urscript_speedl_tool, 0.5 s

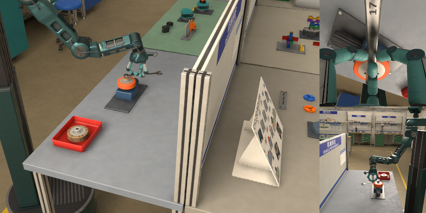R -99 930 1701, -3 100 -1, -27 -2 -96, 13, tips 0 -18 137, 13 8 138, -10 6 133. Base. Camera 1059, 1 55 83, 100 -2 0

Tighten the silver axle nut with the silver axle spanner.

speedl(in_tool([0.014, 0.044, 0.003, 0.02, -0.01, 0.61]), a=5)
rq_move(255)
set_thumb([0.000, 0.000, 0.000])
set_index([0.000, 0.000, 0.000])
set_middle([0.000, 0.000, 0.000])
set_base([0.000, 0.000, 0.002])
